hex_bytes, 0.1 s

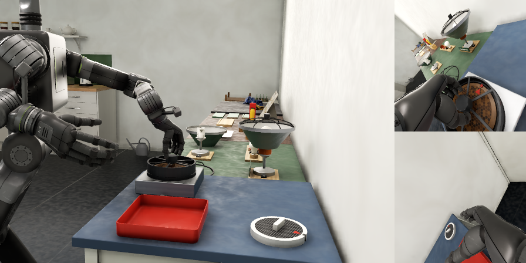R -202 165 813, 81 18 56, 48 34 -80, 96, tips 15 -12 123, 21 106 124, 4 106 125, -13 107 122, -28 104 102. L -82 334 1325, 0 100 0, -57 0 -82, 53, tips 15 -13 124, 21 -81 126, 4 -81 125, -12 -81 122, -27 -83 109. Base. Camera 461, 0 19 98, 100 -2 0

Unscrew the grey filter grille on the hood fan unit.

80080080080080080000080080080080080080080080080080080080080080080080580282F800800800720800800800800800800800800800800800800800800800800800800
